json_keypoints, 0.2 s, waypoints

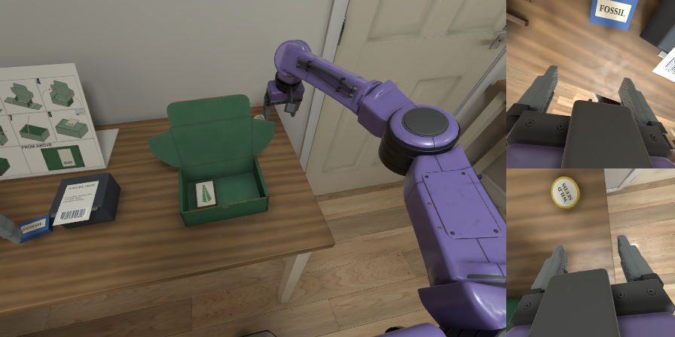R 727 -228 105, 28 0 -96, 1 -100 0, 76. L 426 464 110, 0 0 -100, 23 -97 0, 93. Base. Camera 126 -16 570, 64 -13 -76, -21 -98 0
{"right": {"points": [694.1, -228.5, 220.3, 726.7, -179.9, 105.0, 727.8, -276.3, 105.0]}, "left": {"points": [426.2, 463.9, 229.9, 439.3, 409.4, 109.8, 413.0, 518.8, 110.0]}, "base": [0.0, 0.0, 0.000]}

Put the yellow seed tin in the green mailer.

{"right": {"points": [693.8, -229.0, 220.5, 726.4, -180.6, 105.2, 727.4, -276.4, 105.1]}, "left": {"points": [426.6, 463.8, 229.7, 439.6, 409.3, 109.6, 413.2, 518.7, 109.8]}, "base": [54.4, 0.0, 0.000]}
